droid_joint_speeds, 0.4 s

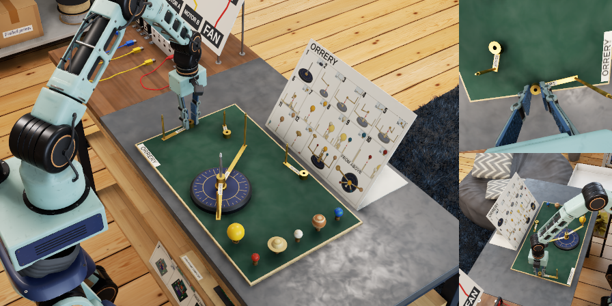R joints -26 51 1 89 -1 39 -69, 521 250 34, 0 0 -100, -99 -13 0, 23. Torso joints 410. Base. Camera -186 -1033 1242, 41 61 -68, 84 -55 1

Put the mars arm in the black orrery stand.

[-0.04, -0.23, -0.07, 0.05, 0.08, 0.18, 0.29, 1.00, 0.000, 0.000, 0.000, 0.000]
